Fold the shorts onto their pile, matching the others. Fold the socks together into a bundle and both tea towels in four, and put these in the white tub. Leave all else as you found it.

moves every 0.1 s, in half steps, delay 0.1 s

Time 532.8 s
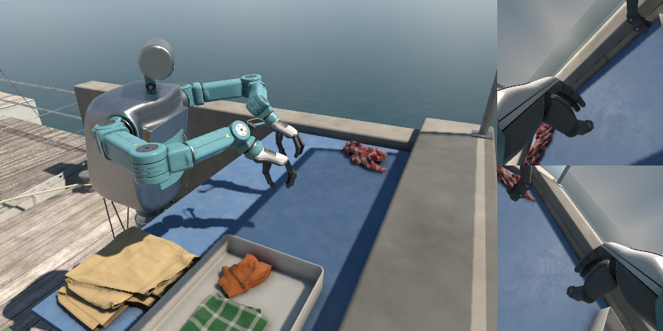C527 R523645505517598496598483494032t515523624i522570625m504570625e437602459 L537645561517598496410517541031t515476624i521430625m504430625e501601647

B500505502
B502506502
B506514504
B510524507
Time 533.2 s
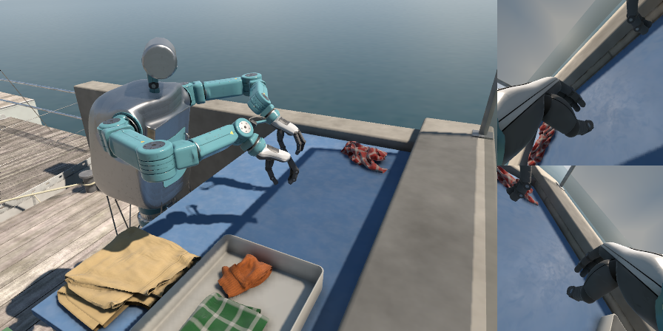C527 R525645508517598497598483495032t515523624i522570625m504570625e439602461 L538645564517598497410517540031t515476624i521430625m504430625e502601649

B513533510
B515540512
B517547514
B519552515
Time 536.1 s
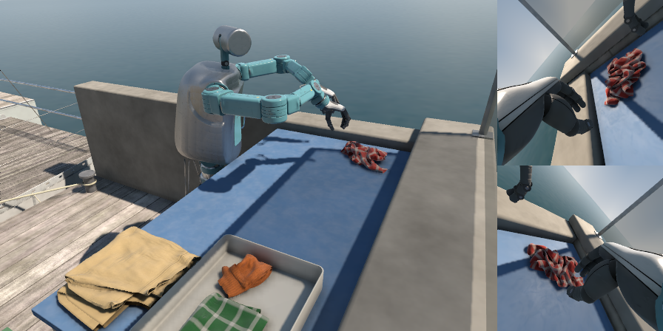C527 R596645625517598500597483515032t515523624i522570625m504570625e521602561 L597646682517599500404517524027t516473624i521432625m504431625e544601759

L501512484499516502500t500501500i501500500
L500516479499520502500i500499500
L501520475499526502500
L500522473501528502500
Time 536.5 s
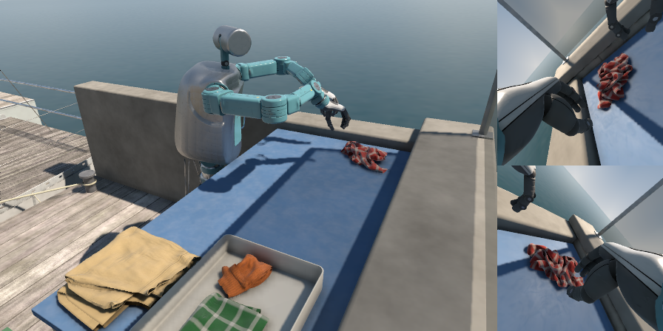C527 R596645625517598500597483515032t515523624i522570625m504570625e521602561 L597649678515599497408515537026t515473624i521433625m504432625e545603758

L502522473501528502500
L502524471499530502500
L502526471499530502500
L504526474499528504500
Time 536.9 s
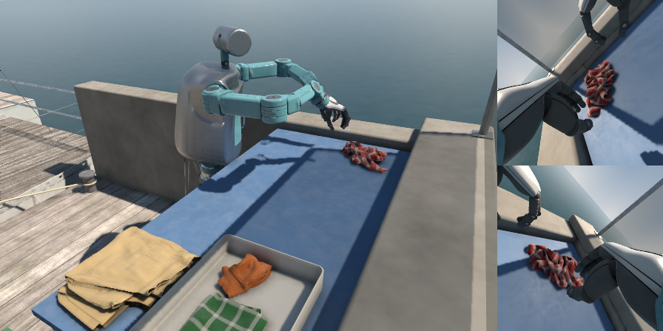C527 R596645625517598500597483515032t515523624i522570625m504570625e521602561 L597654671512599494420513558027t515474624i521432625m504432625e546607756

L503526476499528504500e503506489
L503526476499530502500
L505526476499530502500
L505530476501528504500
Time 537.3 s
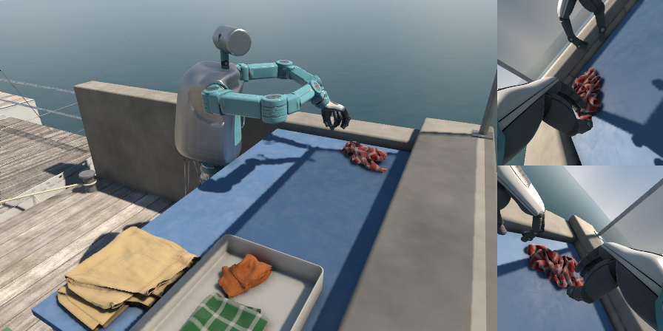C527 R595645625517598500597483515032t515523624i522570625m504570625e521601561 L598660666509599492434512574027t515474624i521432625m504432625e547609753

L507530477501526502500
L507528477502526501500
L505530476504524501500
L505534476505522504500
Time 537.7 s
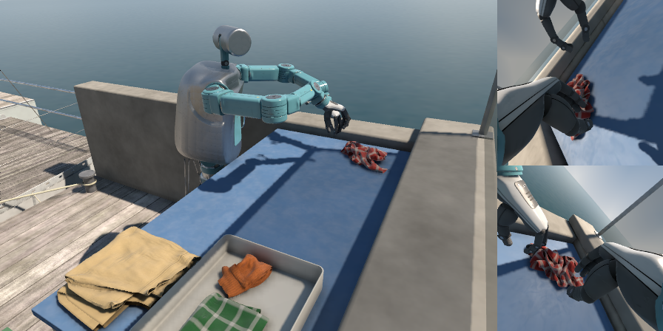C527 R596645625517598500597483515032t515523624i522570625m504570625e521601561 L599666661505600492448509585027t515474624i521432625m504432625e548613746

L506534479506522502500
L506534479504522501500
L508534479504520501500
L510536480506520502500
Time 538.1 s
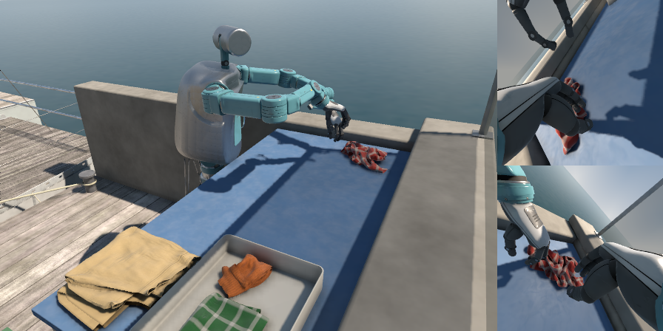C527 R596645625517598500597483515032t515523624i522570625m504570625e521601561 L601674656502600495462505592027t515474624i521432625m504432625e549618738

L511536483506520502500
L513534485506518502500
L515534486504512501500
L517532486504504501500
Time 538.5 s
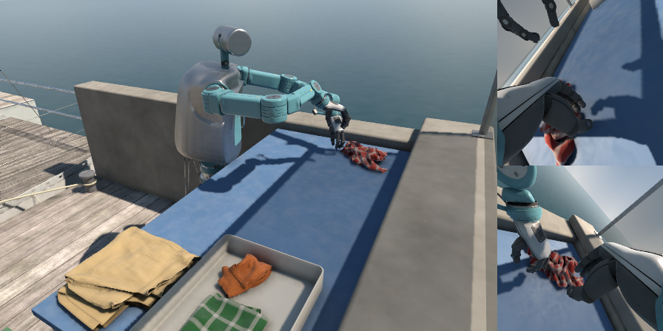C527 R596645625517598500597483515032t515523624i522570625m504570625e521601561 L603680653500600499473501596027t515474624i521432625m504432625e549622729

L520522487
L523508486
L522500488501500498500
L520500489
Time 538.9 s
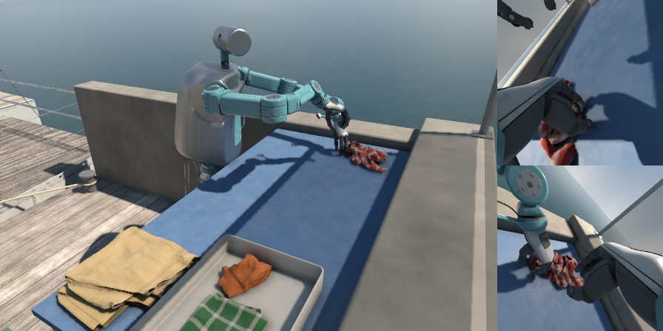C527 R596645625517598500597483515032t515523624i522570625m504570625e521601561 L608684650500600500474500597027t515474624i521432625m504432625e547624715

L517500491
L512500493
hold
hold
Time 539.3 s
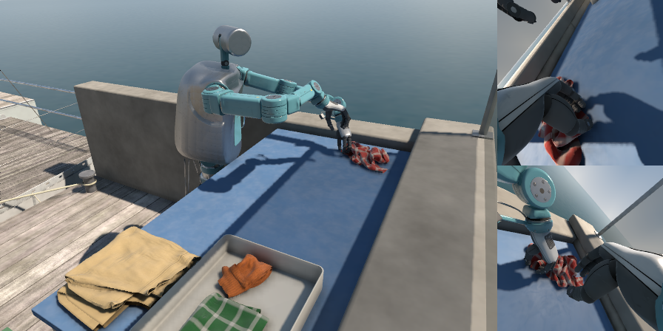C527 R596645625517598500597483515032t515523624i522570625m504570625e521601561 L610684649500600500474500597027t515474624i521432625m504432625e545623705

hold
hold
L504500499t500498500i500502500m500502500
L504502501t500496500i500504500m500504500e485490452
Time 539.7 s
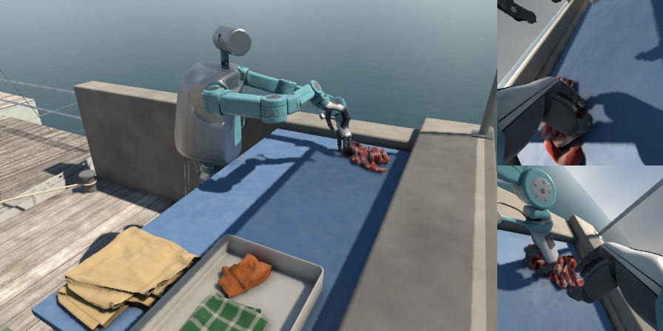C527 R596645625517598500597483515032t515523624i522570625m504570625e521601561 L610684649500600500474500597027t515474624i521432625m504432625e545623705

Lm500504500e488492463
Lt500496500i500504500m500504500
Lt500497500i500504500m500504500
Lt499497500i500504500m500504500
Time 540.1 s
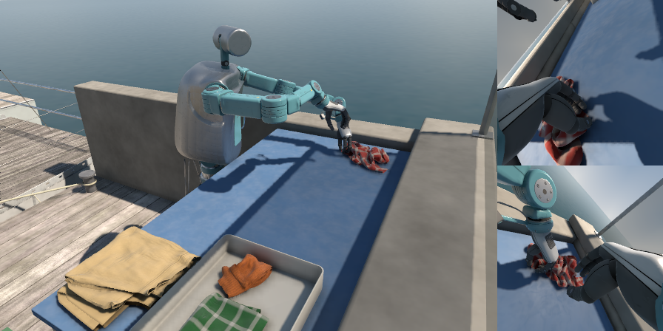C527 R596645625517598500597483515032t515523624i522570625m504570625e521602561 L611684649500600500474500597016t516469624i521437625m504437625e543621699

Lt499497500i500504500m500505500
Lt500497500i500504500m500505500
Lt500496500i500504500m500505500
Lt500496500i500505500m500505500
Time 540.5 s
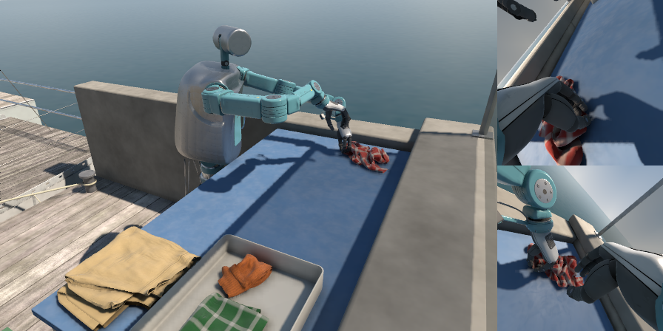C527 R596645625517598500597483515032t515523624i522570625m504570625e521602561 L611684649500600500474500597009t515466624i521442625m504443625e543621699

Lt500496500i500505500m500505500
Lt500496500i500505500m500505500
Lt500496500i500505500m500505500
Lt500496500i500505500m500505500
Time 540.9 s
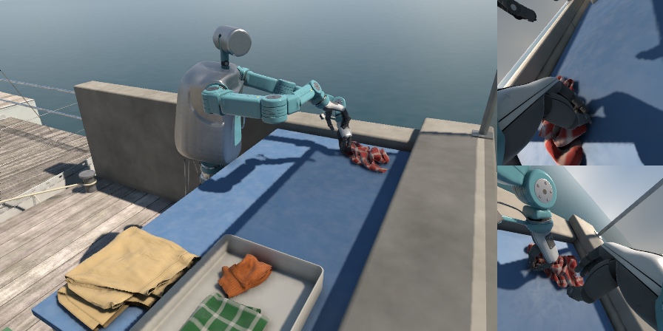C527 R596645625517598500597483515032t515523624i522570625m504570625e521602561 L611684649500600500474500597000t515462624i521447626m504448626e543621699

Lt500495500i500506499m500505500
Lt500493499
Lt500494499i500503499m500502499
Lt501483494i499511496m500506496
Lt503470486i497519491m501511493
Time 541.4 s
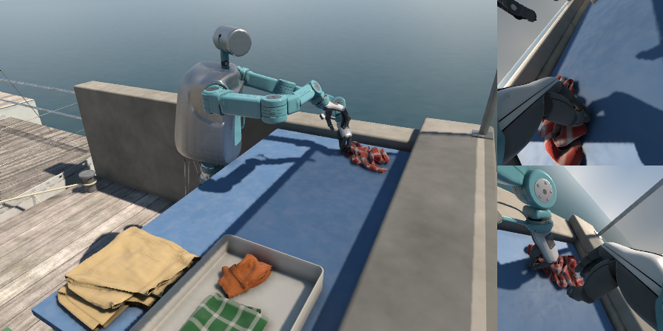C527 R596645625517598500597483515032t515523624i522570625m504570625e521602561 L611684649500600500474500597000t515461625i521450625m504451627e543621699

Lt505463480i496525487m502514492
Lm502512493
Lt506468482
hold
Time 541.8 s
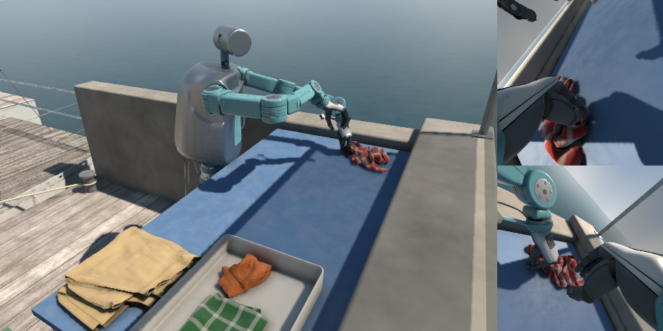C527 R596645625517598500597483515032t515523624i522570625m504570625e521602561 L611684649500600500474500597000t514454623i522453624m504455624e543621699

hold
hold
L504492501500496500500e519506549
L497488503500494500500e530512595
L485490508499492502500
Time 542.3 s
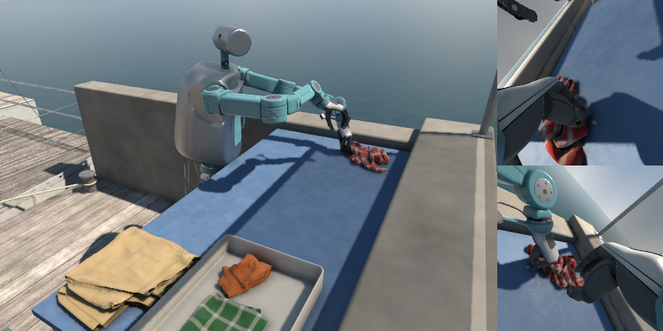C527 R595645625517598500597483515032t515523624i522570625m504570625e521602561 L611683649501600500473500596000t514454623i522454624m504455624e545622702

L486488504498492501500
L489486503500492500500
L491488502500494500500
L495492503
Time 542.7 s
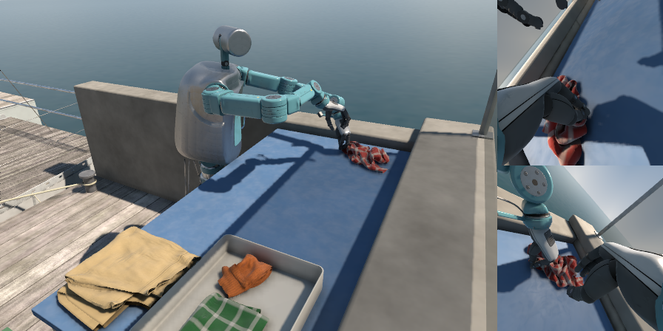C527 R596645625517598500597483515032t515523624i522570625m504570625e521602561 L609681650500600500468500595000t514454623i522453624m504455624e549622717

hold
hold
hold
hold
L500492500500494500500t505474485i497518490m501507495
